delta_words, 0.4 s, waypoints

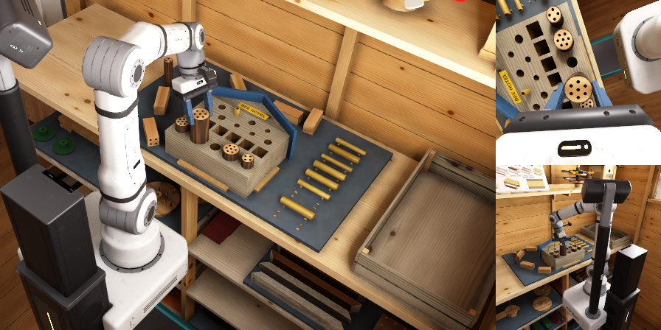R -44 988 1142, 17 97 -19, -76 0 -65, 51. Base. Camera 2049, 6 71 70, 100 -9 0

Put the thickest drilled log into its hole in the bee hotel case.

R down 57 away 1 tipaway 0 close 10 B500500500
